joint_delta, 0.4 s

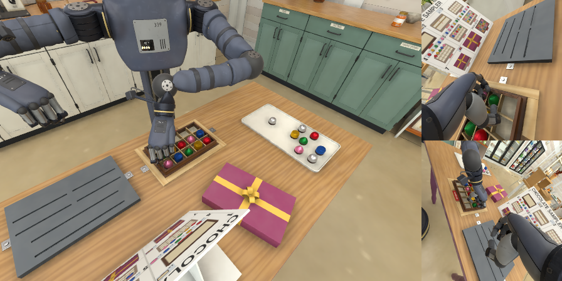R joints 80 70 -61 101 108 -78 -28, 500 -300 179, 0 0 -100, 50 87 0, 0, tips 17 35 107, 18 58 108, 7 43 74, -10 40 66, -21 39 60. L joints 77 15 -88 99 44 -73 66, 531 -68 8, 0 0 -100, -92 39 0, 20, tips 16 -23 107, 17 -72 108, 6 -44 72, -10 -40 62, -21 -40 56. Torso joints 643. Base. Camera 966 -67 515, -64 26 -72, 33 94 4

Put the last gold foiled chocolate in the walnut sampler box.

R500500500500500500500501t500500500i500500500m500501500r500500499l500501499 L503500502501503497499501t500500500i500501500m500500502r500499503l500501503 B500500500
